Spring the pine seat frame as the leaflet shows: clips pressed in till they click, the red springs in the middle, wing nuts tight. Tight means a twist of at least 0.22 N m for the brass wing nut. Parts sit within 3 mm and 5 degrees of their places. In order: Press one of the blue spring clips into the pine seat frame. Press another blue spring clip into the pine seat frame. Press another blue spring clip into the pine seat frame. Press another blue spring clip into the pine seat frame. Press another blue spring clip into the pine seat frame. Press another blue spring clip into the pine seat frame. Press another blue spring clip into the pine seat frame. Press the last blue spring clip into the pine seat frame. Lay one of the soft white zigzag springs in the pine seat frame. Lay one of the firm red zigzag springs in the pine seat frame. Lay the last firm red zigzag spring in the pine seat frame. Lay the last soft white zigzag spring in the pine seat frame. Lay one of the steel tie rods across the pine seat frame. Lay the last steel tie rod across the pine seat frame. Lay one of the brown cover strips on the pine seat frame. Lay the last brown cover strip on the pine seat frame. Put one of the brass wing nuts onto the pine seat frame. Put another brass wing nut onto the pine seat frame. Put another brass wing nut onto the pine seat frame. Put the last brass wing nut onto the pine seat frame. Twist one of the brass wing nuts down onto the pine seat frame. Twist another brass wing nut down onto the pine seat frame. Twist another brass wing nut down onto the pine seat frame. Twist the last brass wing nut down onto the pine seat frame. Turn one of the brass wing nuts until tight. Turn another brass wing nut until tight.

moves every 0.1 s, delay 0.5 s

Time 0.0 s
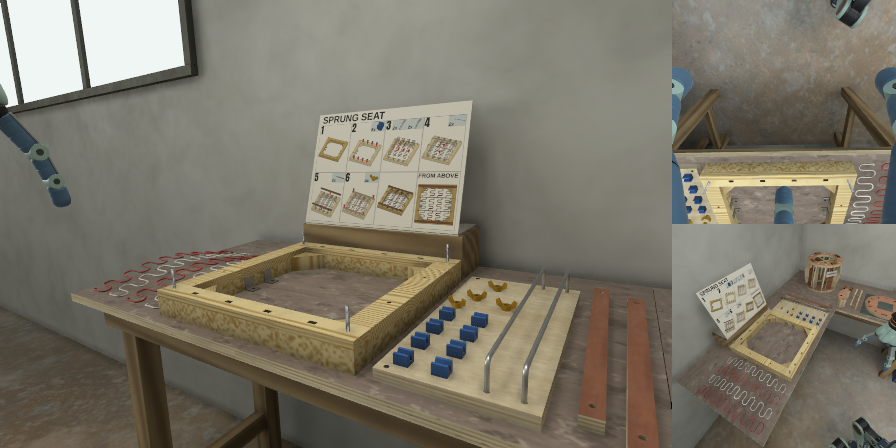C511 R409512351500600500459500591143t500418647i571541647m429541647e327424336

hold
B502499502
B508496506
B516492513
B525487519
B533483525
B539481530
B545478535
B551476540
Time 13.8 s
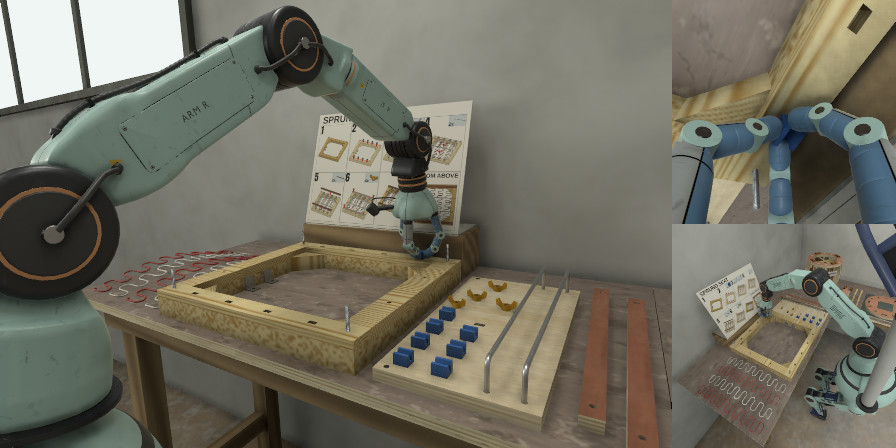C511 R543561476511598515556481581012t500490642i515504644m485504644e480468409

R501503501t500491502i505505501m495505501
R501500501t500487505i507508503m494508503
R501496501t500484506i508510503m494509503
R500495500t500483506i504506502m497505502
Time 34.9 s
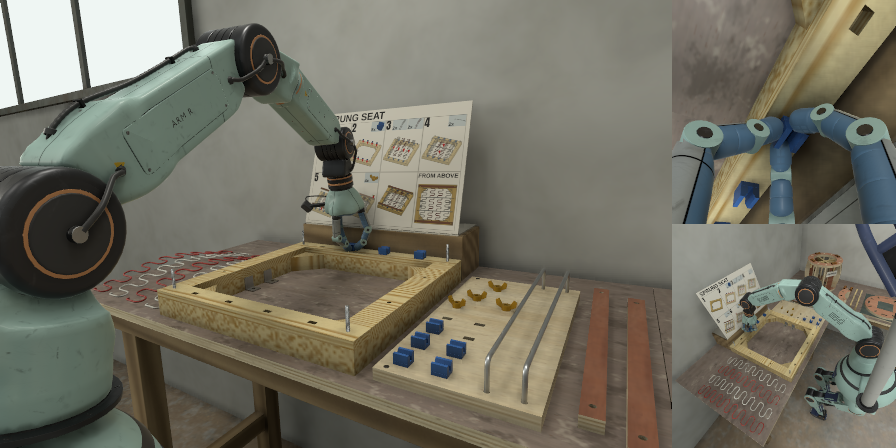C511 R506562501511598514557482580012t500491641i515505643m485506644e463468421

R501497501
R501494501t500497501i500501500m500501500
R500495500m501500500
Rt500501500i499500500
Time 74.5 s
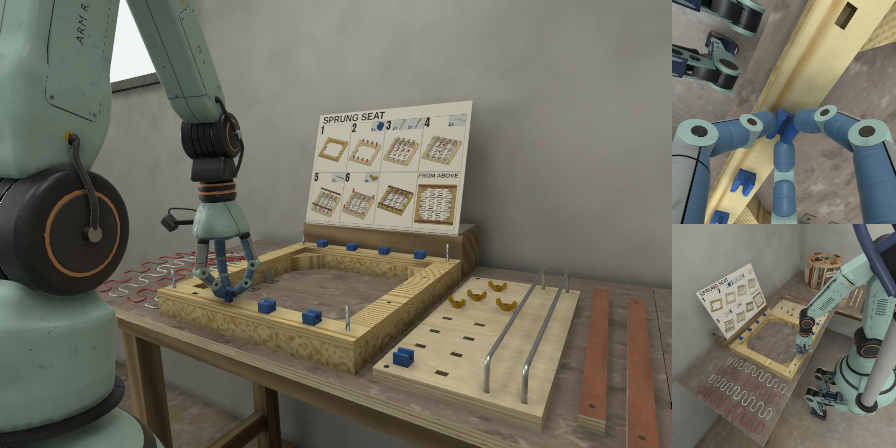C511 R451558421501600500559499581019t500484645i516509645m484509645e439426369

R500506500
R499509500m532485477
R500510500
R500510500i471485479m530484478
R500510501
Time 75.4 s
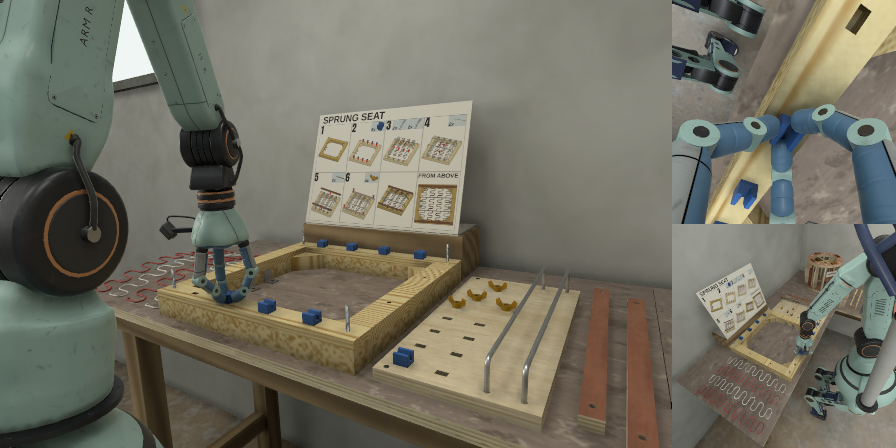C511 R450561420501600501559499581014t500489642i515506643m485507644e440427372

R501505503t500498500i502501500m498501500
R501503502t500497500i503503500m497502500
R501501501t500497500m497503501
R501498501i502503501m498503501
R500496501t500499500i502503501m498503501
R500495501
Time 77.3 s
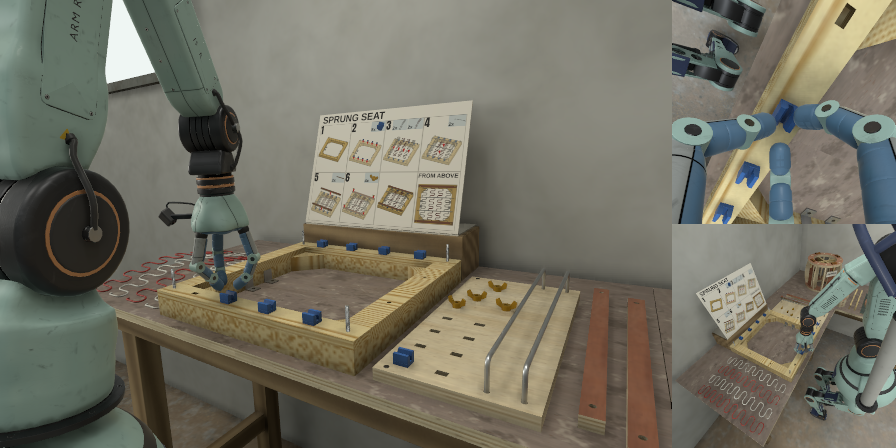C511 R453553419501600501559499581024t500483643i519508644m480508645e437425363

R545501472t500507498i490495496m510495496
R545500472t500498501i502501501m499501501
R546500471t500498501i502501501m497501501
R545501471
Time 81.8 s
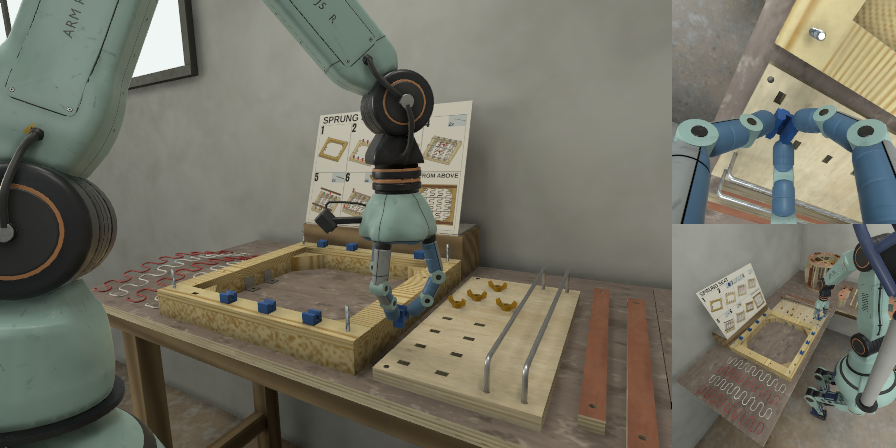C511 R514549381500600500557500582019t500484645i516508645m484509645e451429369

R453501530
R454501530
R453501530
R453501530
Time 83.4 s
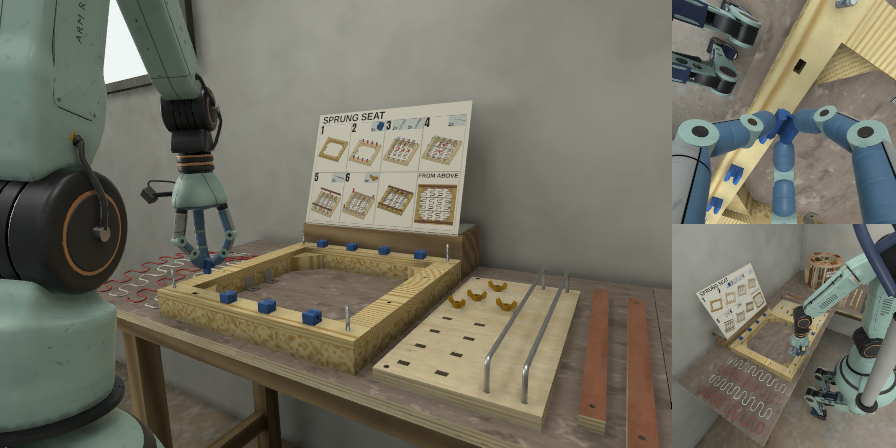C511 R436548432501600499557500582019t500484645i515509646m484509646e438426369

hold
R500500500
hold
R500502499502501498500m519493490
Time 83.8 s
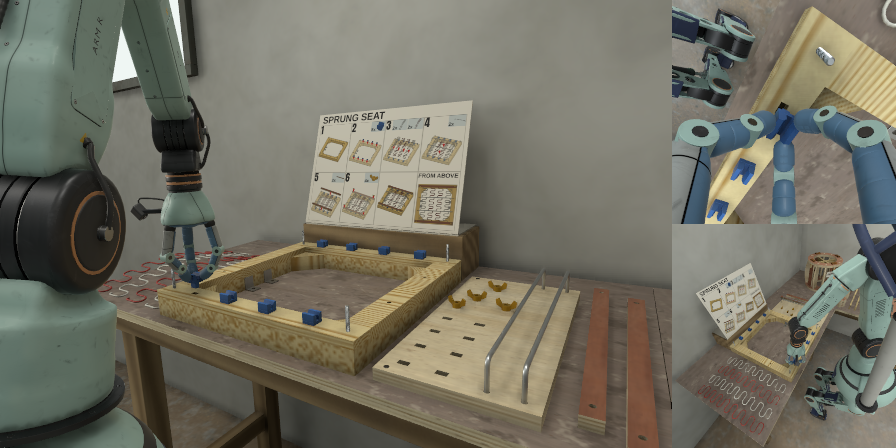C511 R432556434500600499557501582019t500484645i515509646m484509646e437428377

R500504499503501497500
R499503499
R499503500
R500503500
R500503500
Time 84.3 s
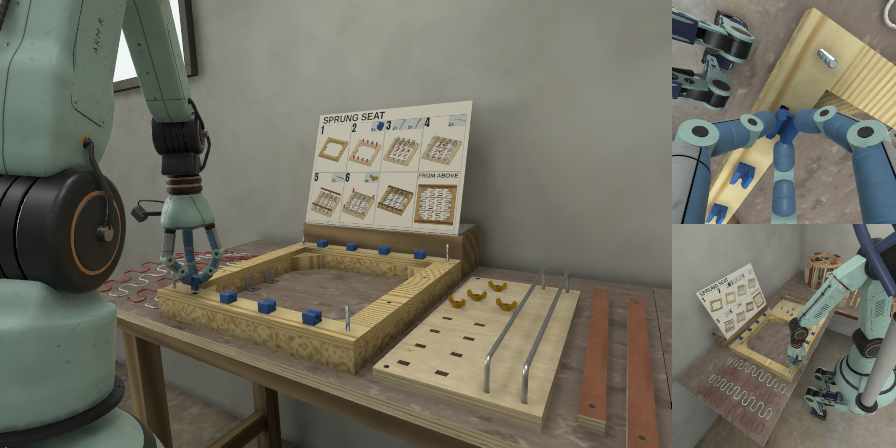C511 R432556434500600500557500582019t500484645i515509646m484509646e437428376

R500502500
hold
hold
R500504500t500517491i473488481m527488482
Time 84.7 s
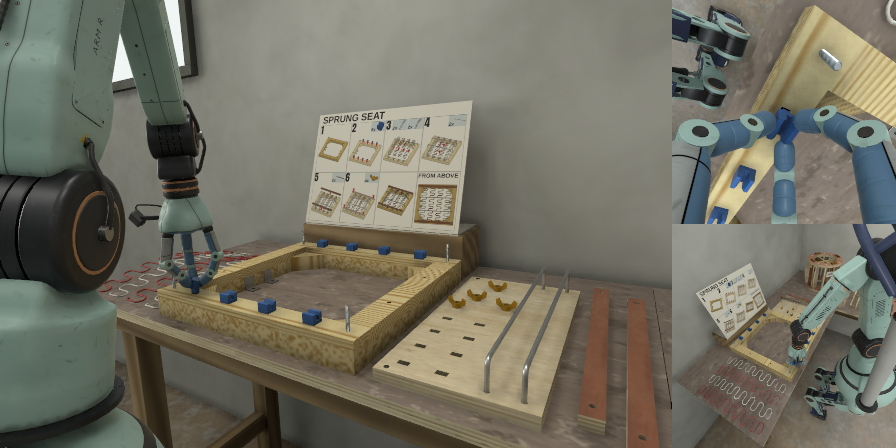C511 R432558434502600502557497582019t500484645i515509646m484510646e437428377

R500507500t500522487i467484475m533484476
R500507500m533484475
R500506500
R500507499i467485475
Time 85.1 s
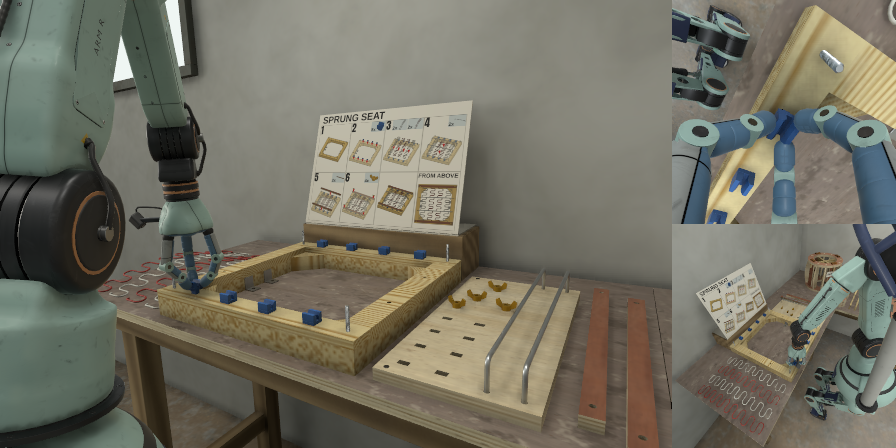C511 R432558434502600502557497582019t500484645i515509646m484510646e437428377

R499508500t500519489
R500510500
R500511500t500519489i470485478m530484478
hold
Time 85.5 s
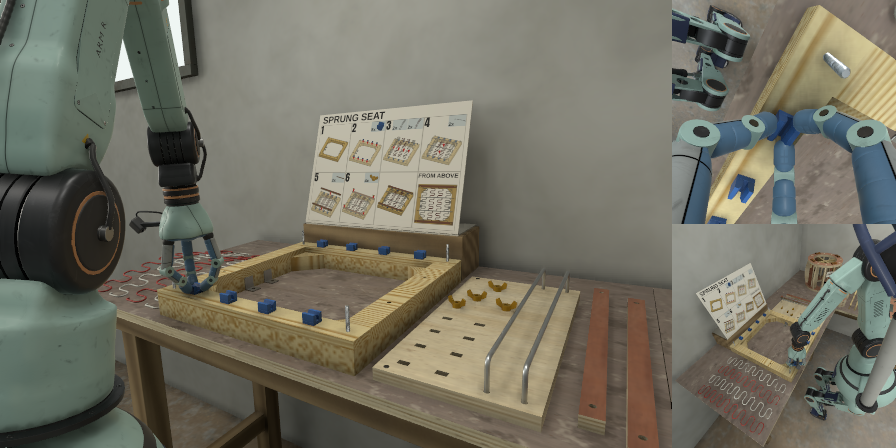C511 R432560434502600502557497582016t500487644i515507645m485509645e437429379

hold
R501508502t500513493i477490485m523489485
R501506502t500504498i491496496m509496496
R501505502t500499500i501500500m499500500
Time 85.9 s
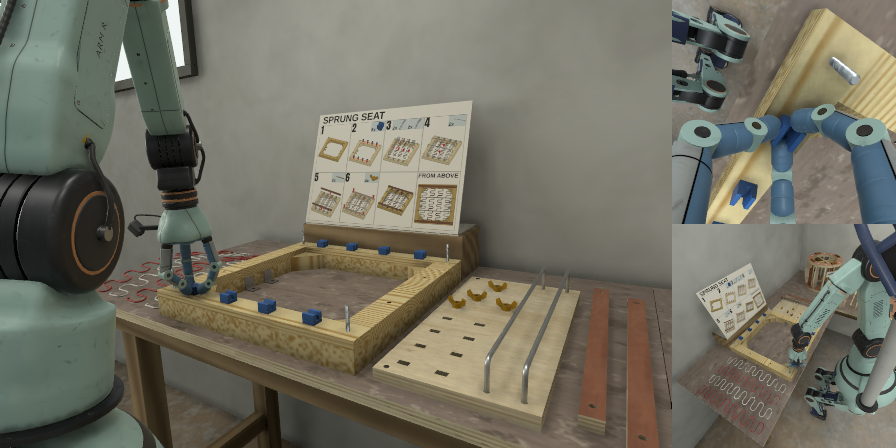C511 R431562433502600503557497582012t500490641i515504643m485505644e437429380

R501504502t500497500i503502500m497502500
R501502502t500496500i504503500m496503500
R501499501m497503501
R501496501t500498500i503503501
R500494501
R500489500
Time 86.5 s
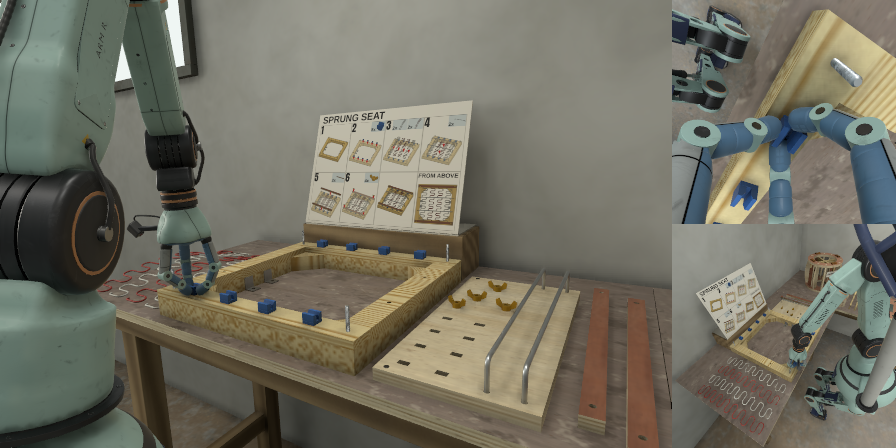C511 R432562433502600503557497582015t500488642i516504643m484505643e437429380

R500484500
R500481500t500496502i501502501m499502501
R500481500t500493504i502504502m498504502
R500483500t500492504i502504502m497504502
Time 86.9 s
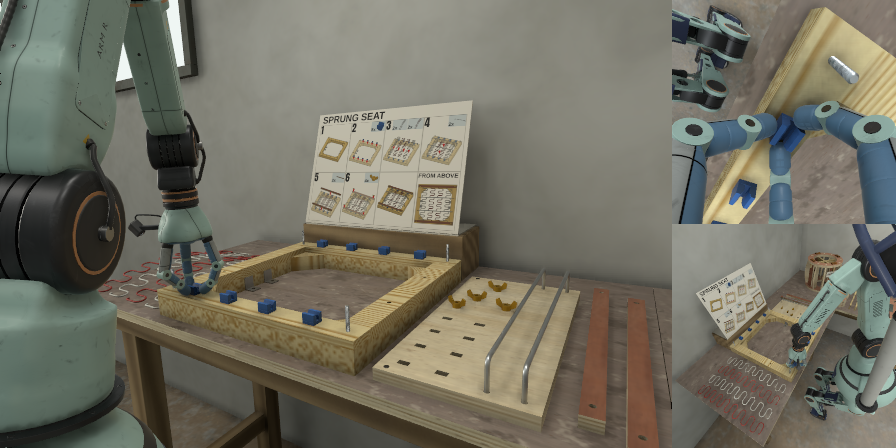C511 R432561433502600502557497582022t500485642i519507644m481507644e437429379

R500487500t500493503i502504502m498504502
R500493500m498502501
R500498500i501502501
Rm499501500
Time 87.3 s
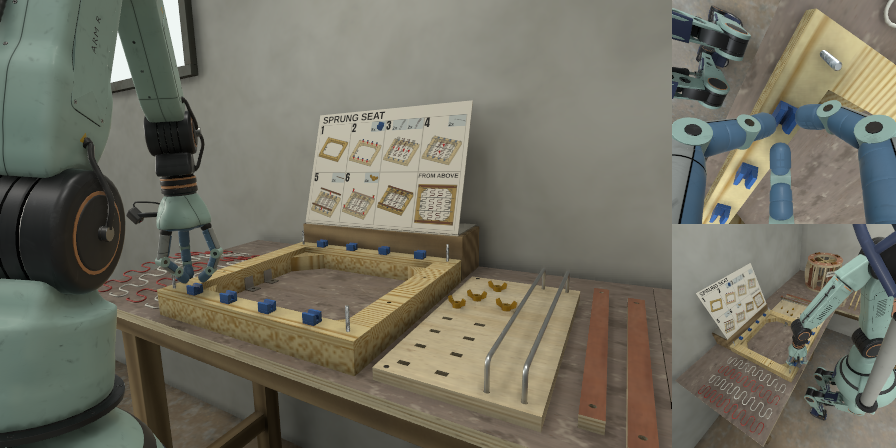C511 R432554433502600503557497582025t500483643i520508644m480508645e437427372

Rt500499500
Ri501501500
Rt500491503i508504503m493504503
Rt500477505i523513505m478513505
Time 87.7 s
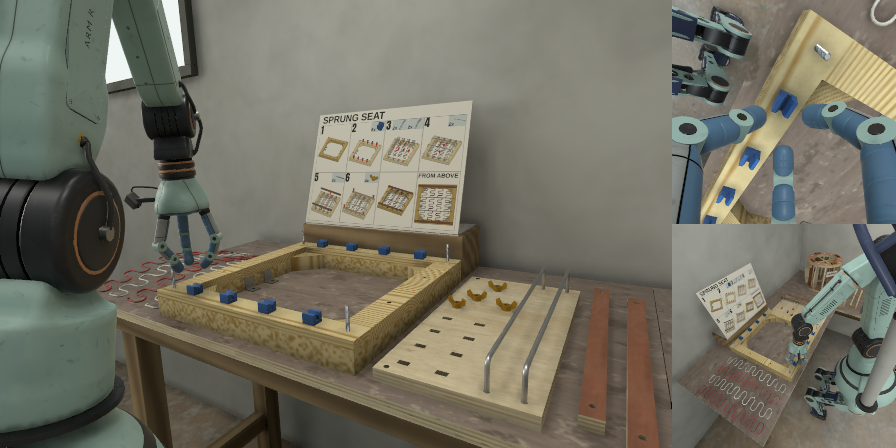C511 R432549433502600503557497582035t500475646i522512646m478512647e437426369

Rt500460503i537521502m462522502
Rt500455498i540523497m460523497
Ri529517495m470517495
Rt500482496
Rt500491498
hold
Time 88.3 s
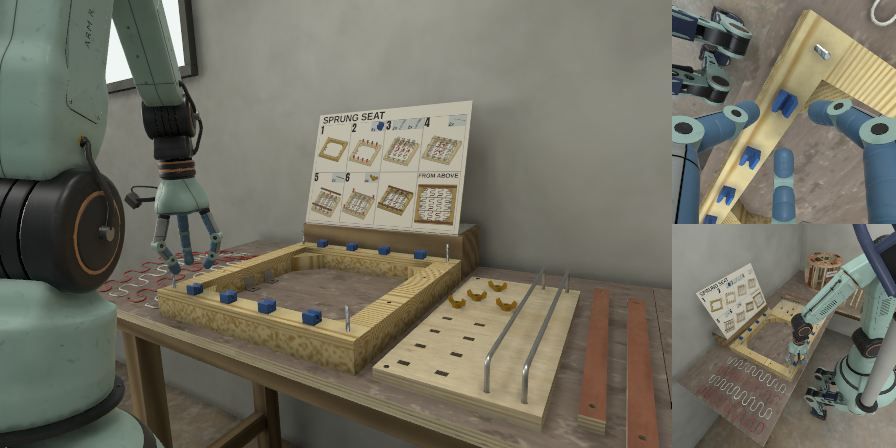C511 R432549433502600502557497582065t500460651i535520651m465520651e437426369

Rt500498500
R500499500t500501500
R499491503501497501500
R496484509502495501500
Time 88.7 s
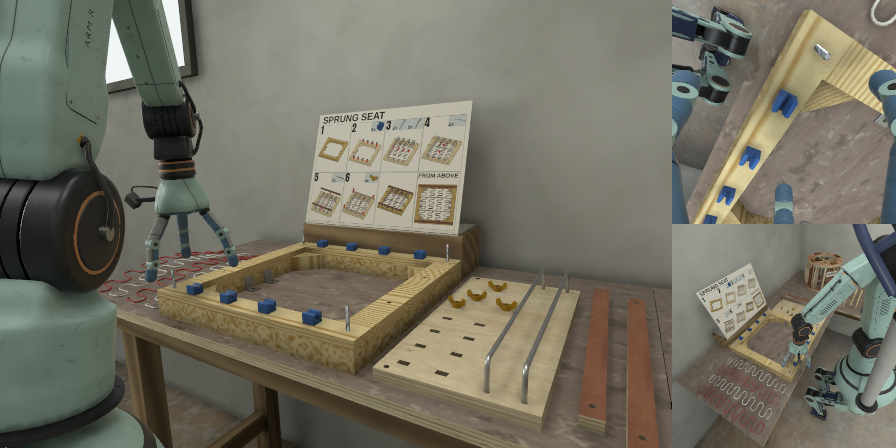C511 R432549433502600502557497582143t500420647i569540647m430540647e437426369

R491487522502494502500
R484493536501494502500t500506500i495497500m505497500
R480497545501494502500t500510501i495497502m505497502
R479499547502493502500t500513503i484490505m517491505
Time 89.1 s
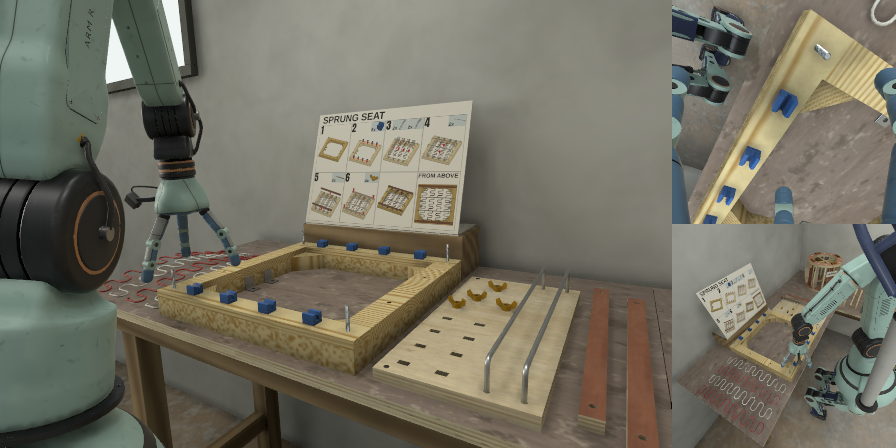C511 R432548433502600503557497582143t500417647i570541647m429541647e437426368

R480500547502493502500t500502499i497498499m503499499
R479500548502494502500t500499499i500500498m500500498
R479500548502494502500t500498498i504503497m496502497
R480500547503494502500t500501499i500500498m500500498
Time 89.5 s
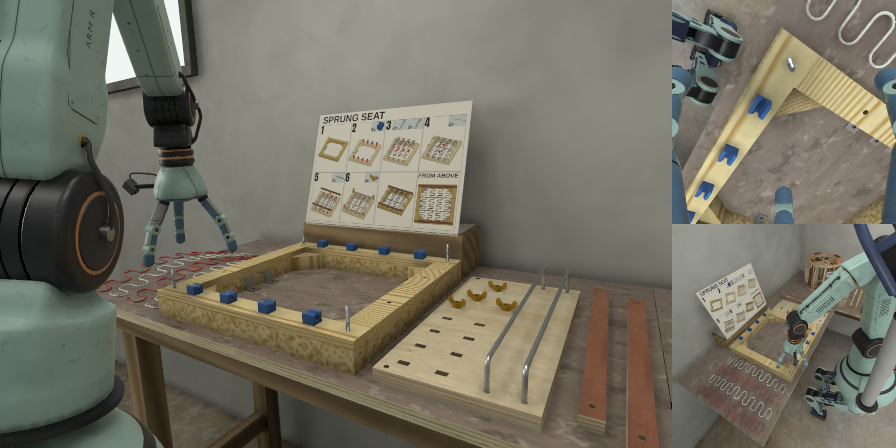C511 R427543445499600505549496587142t500421647i568539647m432539647e436428376

R479500548503494502500t500504501i495497501m505497501
R480500547502494502500t500518502i477487502m523487502
R479501548502493502500t500506500i494497501m506497501
R479501547503494502500t500513500i485491501m515491501
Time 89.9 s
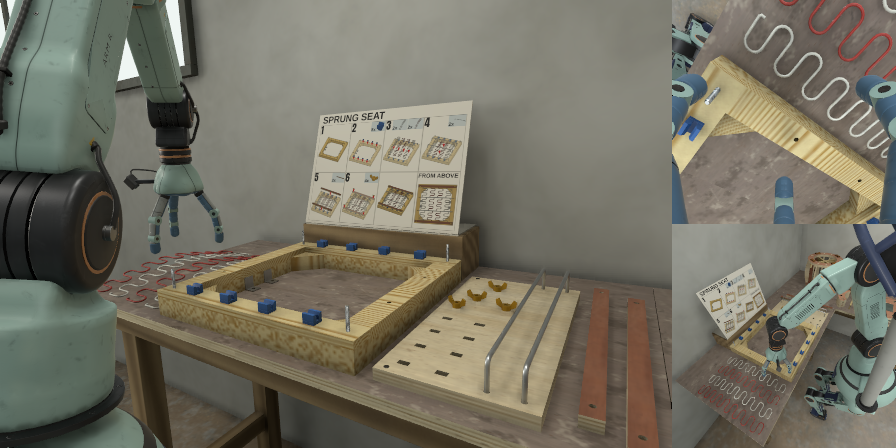C511 R417543466496600506541496591129t500427647i562536648m437536648e433434393

R480501547503494502500t500491498i512507498m488507498
R481503546503494502500t500491499
R481512544502494503500
R483521538502494503500
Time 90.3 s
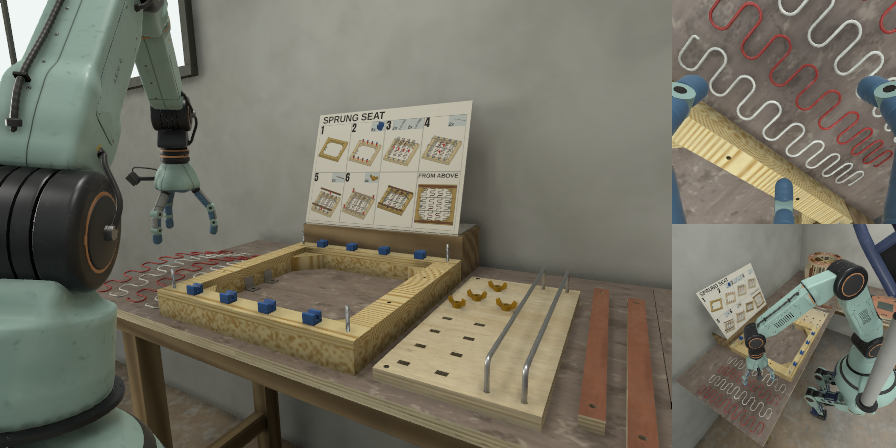C511 R408543487493599508532495595106t500437649i551530649m448530649e428444408

R490530524503494502500
R496534510503494502500
R500529502503494502500
R501521500502494502500
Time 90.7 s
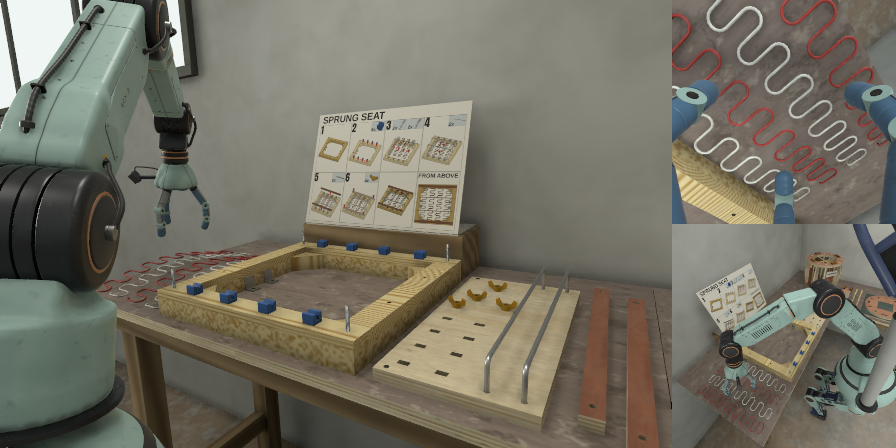C511 R399544508489599510523493597119t500432647i558533648m442533648e422459423

R501511499501496501500
hold
hold
hold
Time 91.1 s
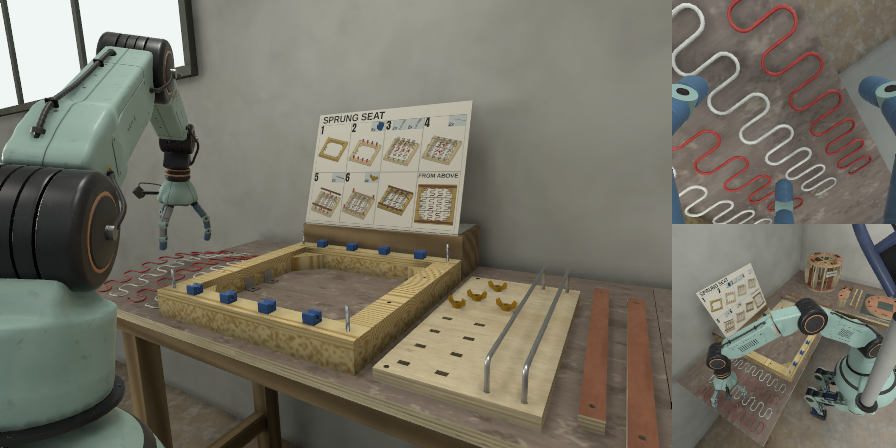C511 R395557517485598511513491599125t500430647i561535647m439535647e421469429

R499507500
R499515500
R499517500
R500513499
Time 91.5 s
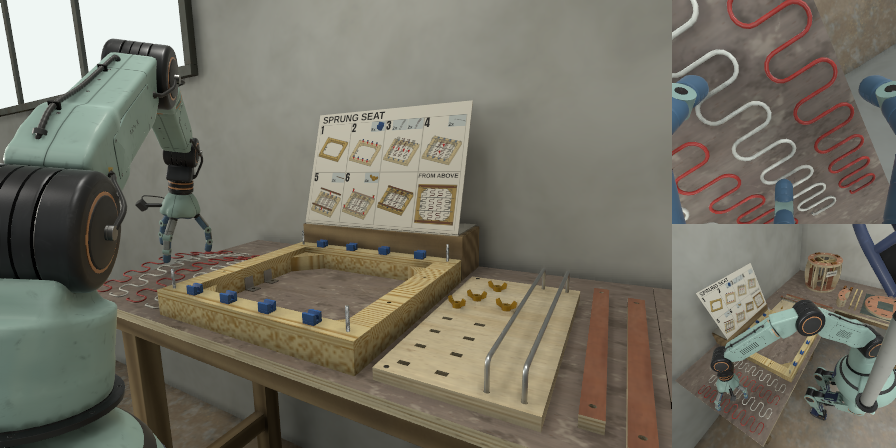C511 R396562517483598511509490599125t500430647i561535647m439535647e421469430

R500507499
hold
hold
R500500500t500506500i492495500m508495500
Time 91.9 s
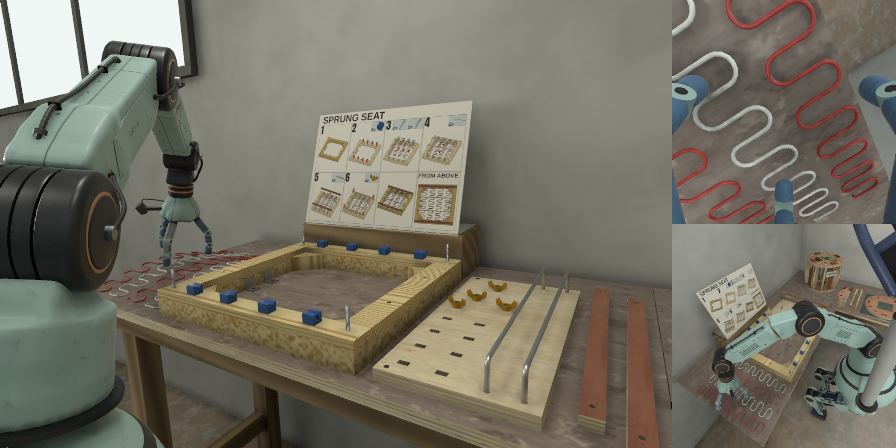C511 R395566517483598511509490599125t500430647i561535647m439535647e421471431

hold
Ri497498500m503498500
Rt500498500
Rt500502500i497498500m504497500
Rt500504501i493496501m507495501
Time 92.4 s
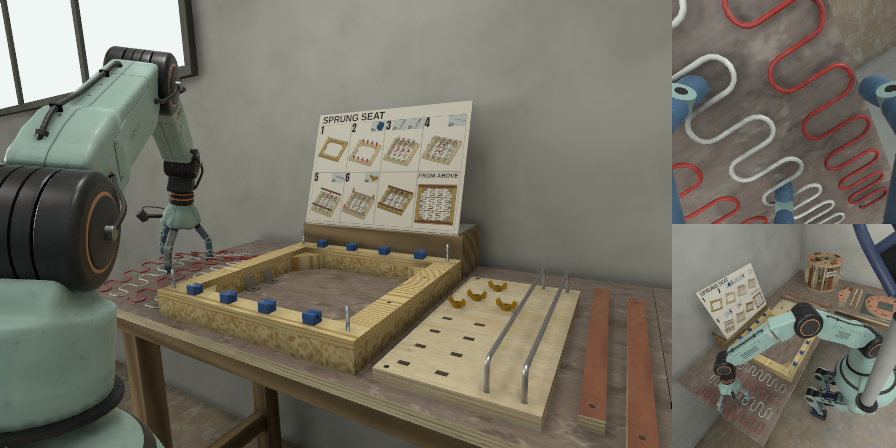C511 R395568516483598511509490599125t500430647i561535647m439535647e421472431

Rt500506500i492496500m508495500
Rt500507500i494497500m508495500
Rm507494500
Rm505493501
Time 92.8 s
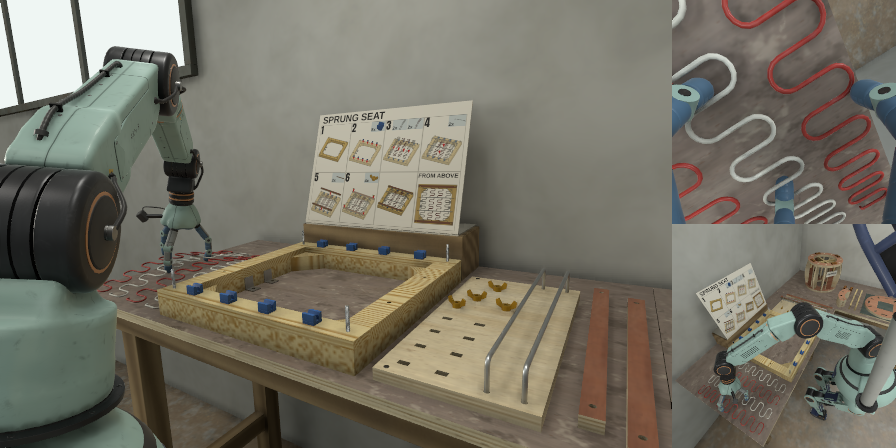C511 R395568516483598511509490599116t500433647i555532647m444533647e421472431

Ri498498500m505492501
R500495500500500500500
R500484500
R500469500t500504501i501500500m503493501
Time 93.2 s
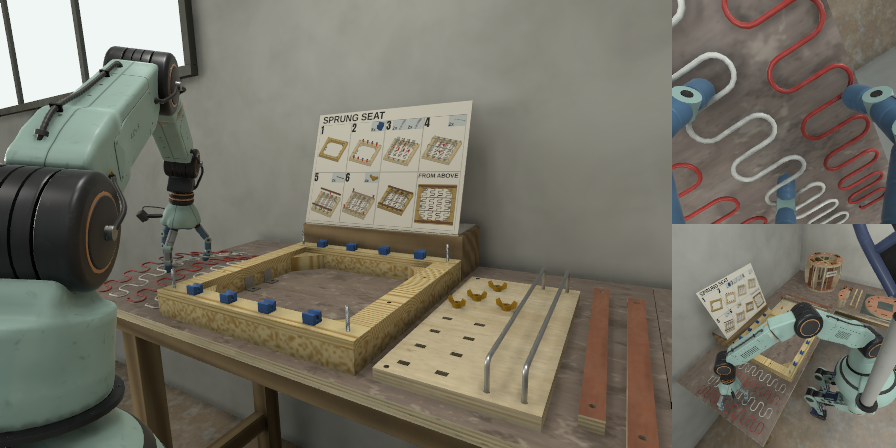C511 R395568516483598512509490599108t500435646i549529647m447534646e421472431

R500457499t500503501i502501500m502494501
R507451495i503502500
R518454489t500503500i503502500m502496500
R530464481500500500500t500504500i500501500m504495500
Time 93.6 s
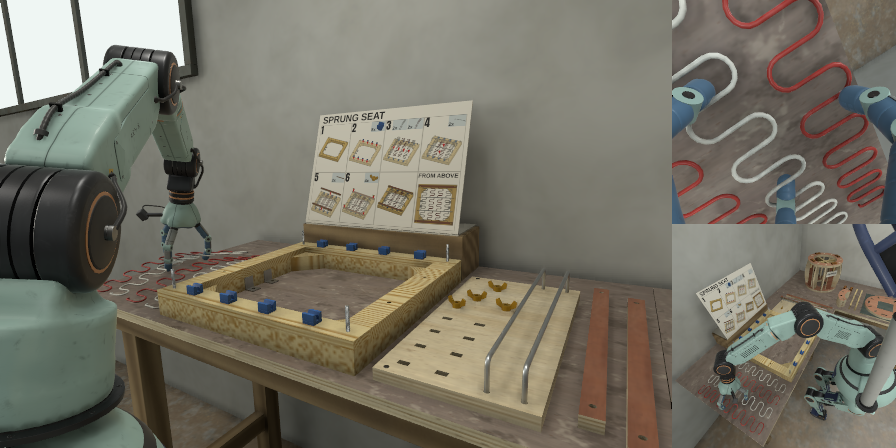C511 R395565516483598512509490599106t500434646i547527647m446533647e421470430

R539479474t500506500i497499500m507494500
R545489470t500507501i496498500
R546496470
R546500470t500506501i499499500m505494501
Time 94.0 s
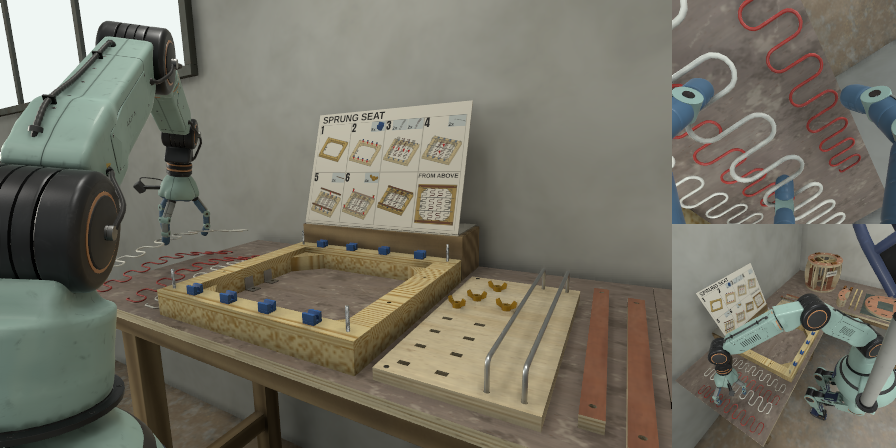C511 R399546514483598512509489599110t500433647i550528647m445532647e424461424

R546501469t500504501i502501500m503494501
R547500469t500503501i503502500m502495501
R546499469t500502500i504502500m501496500
R546500470
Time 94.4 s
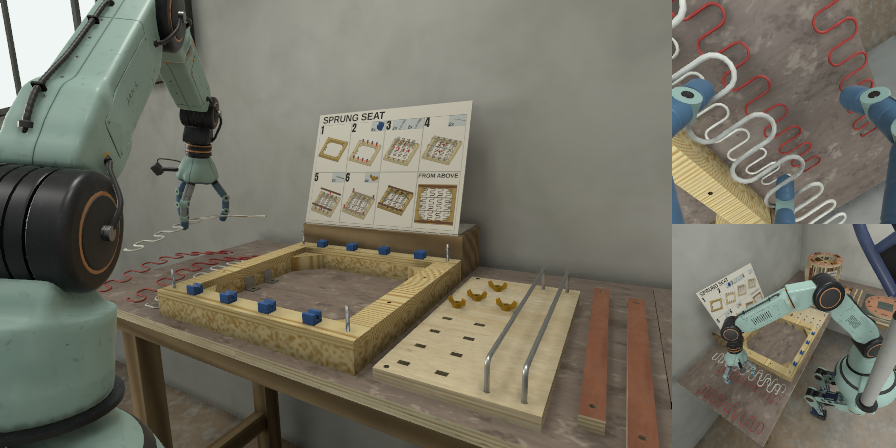C511 R417539502482598513509489599106t500434646i547527647m446533646e433448412

R546500470t500505500i500499500m504495501
R547500469t500507501i497498500m507494501
R547500469i496498500m508494501
R546500470
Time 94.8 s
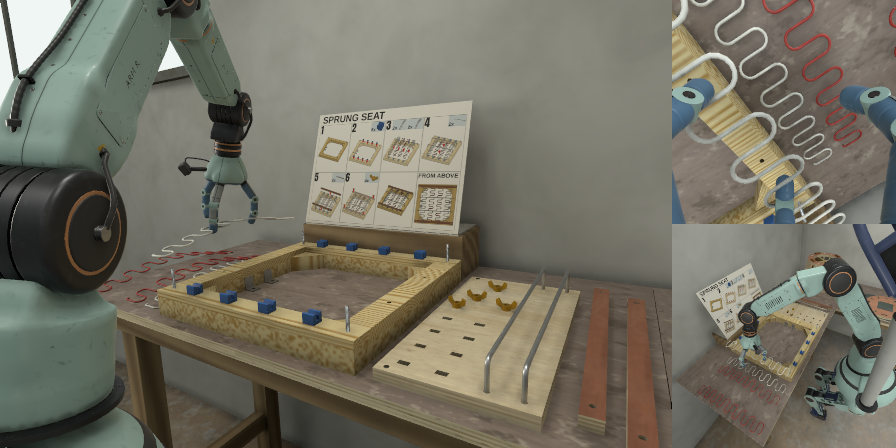C511 R438540488482598513509489599109t500434647i549528647m445532647e441441402

R545500470m507493501
R546500469t500505500i501500500m505493500
R547500469t500504500i502501500m503494500
R546500470t500503500i503502500m502495500
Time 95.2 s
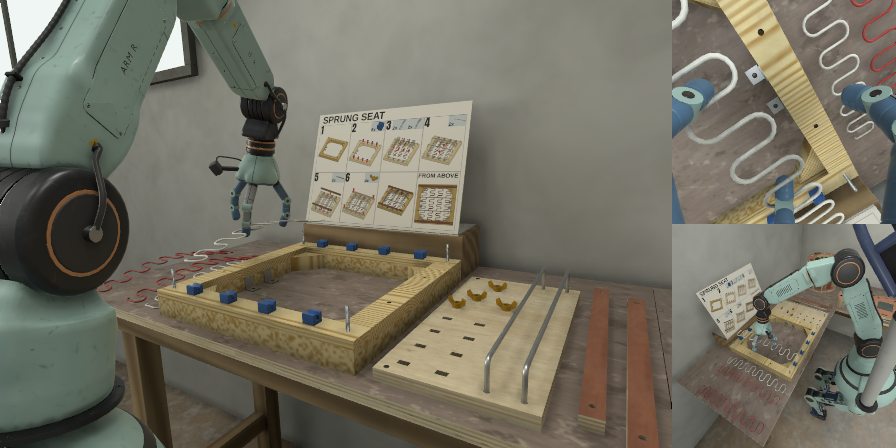C511 R459540474482598513509489599107t500434647i548527647m445533647e446437393

R546501469t500502501i504502500m501496501
R546501469i503502500
R546502469i503502500m501497501
R542507473t500506500i498499500m506495501
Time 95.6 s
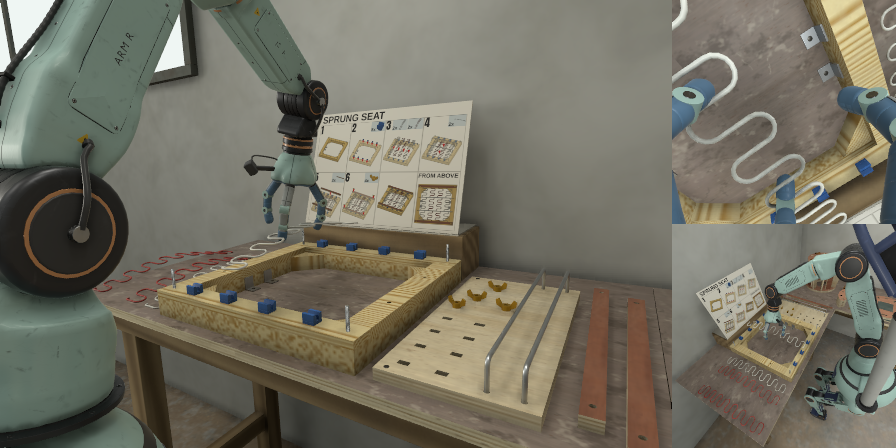C511 R479540460482598513509489599107t500434646i547527647m446533646e451435388

R535514478t500507500i496498500m508494501
R522519486t500508500i494497500m510493500
R509520494
R501515499
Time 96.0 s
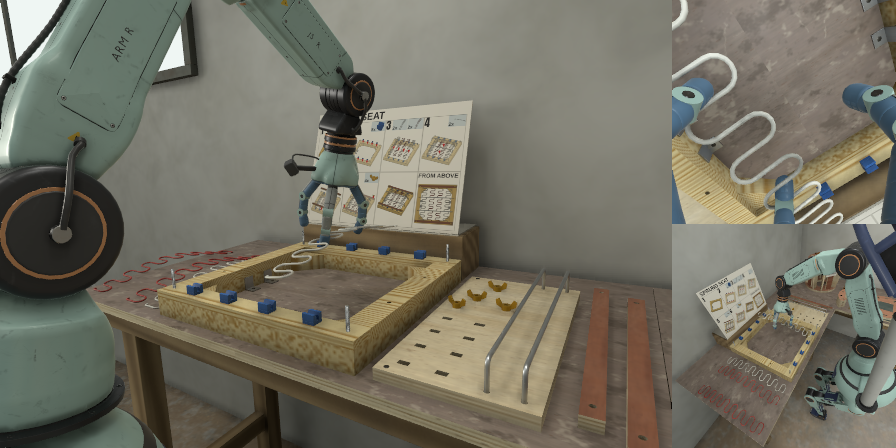C511 R499540447482598513509489599111t500433647i551529647m444532647e457436385

R499507500t500506501i500499500m504492501
Rt500505501i502501500m502493501
Rt500504501i503502500m501494501
Rt500504500i504502499m502495500
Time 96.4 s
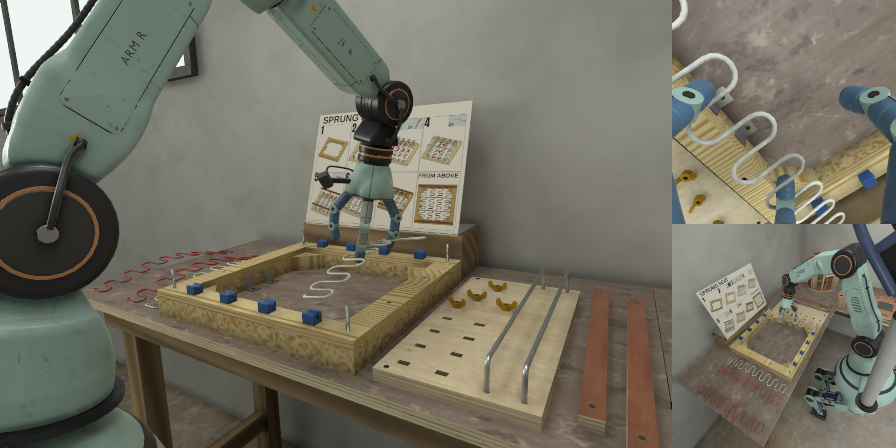C511 R510548440482598512509489599105t500435646i546527647m447533646e463439387

R501500502499501500500t500503500m502496500
R502502503498502501500i503501500
R501505503i502501500m503497500
R500507502499501501500
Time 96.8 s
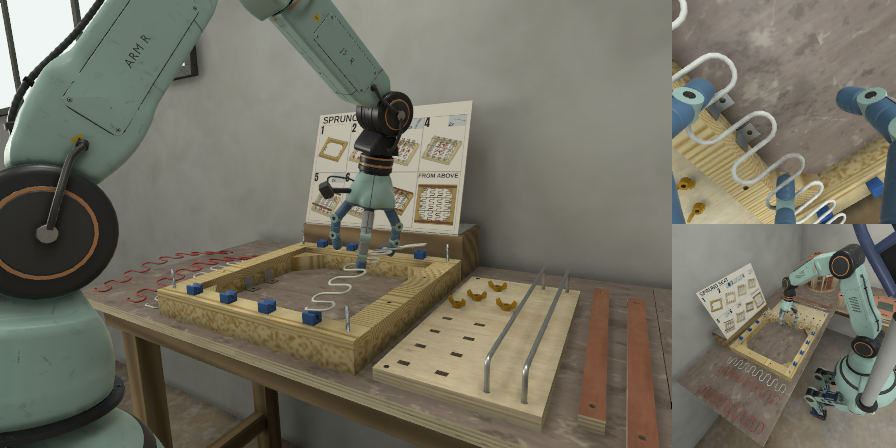C511 R509550440483598512509489599107t500434647i547527647m446532647e464440387

R500508500t500504501i499500500m505496501
R501507499t500507501i495498500m508493501
R502505499i494497500
R501504499
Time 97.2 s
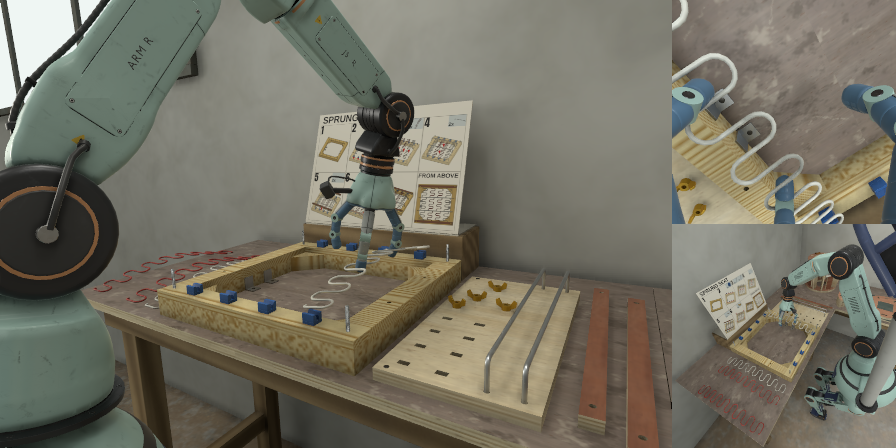C511 R510551441482598511511491599110t500434646i551529647m445533646e465441388

Rt500506500i499499500m505494500
R500501500t500505500i502501500m503495500
Rt500504500i503502500m502495500
Ri504502500
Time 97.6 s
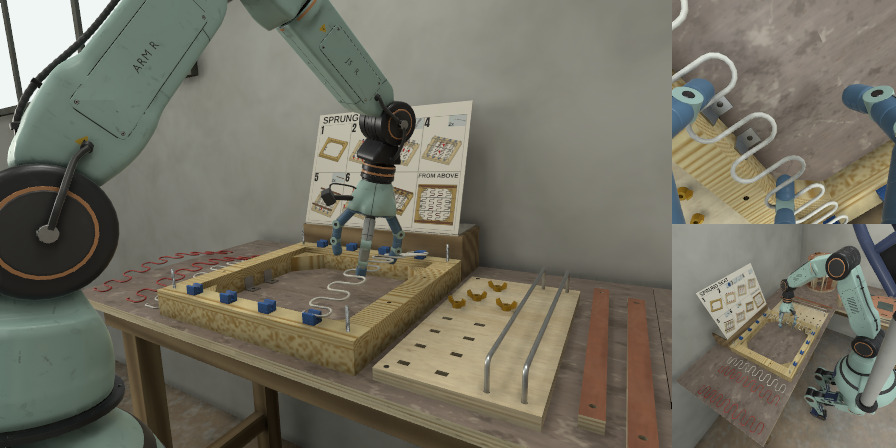C511 R510554441481598510512492599107t500434647i547528647m447532646e467442389

Rt500503501i503502500m502496501
Rt500502500i501500500m501498500
Rt500501500i498499500m501500500
Rt500498500i499500500m499501500
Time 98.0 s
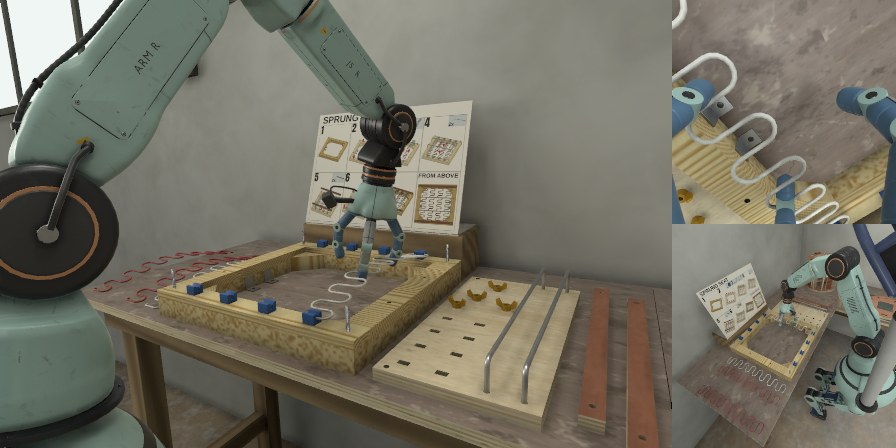C511 R510554440481598510512492599106t500434646i547527647m446533646e467442390

Rt500496500i502501500m497502500
Rt500491500i513507500m491504500
Rt500494500
Rt500499500m496501500
Rt500503500
Rt500503500m501499500
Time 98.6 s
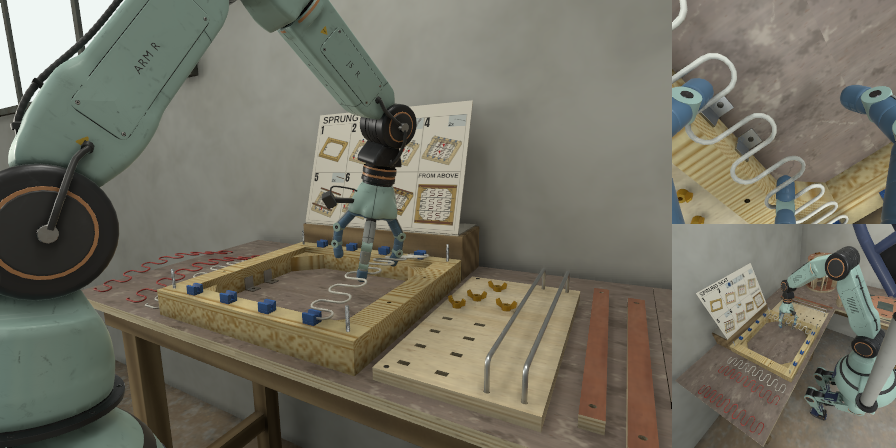C511 R510554440481598510512492599110t500432646i548528647m445534646e467442390

hold
hold
hold
R500489500
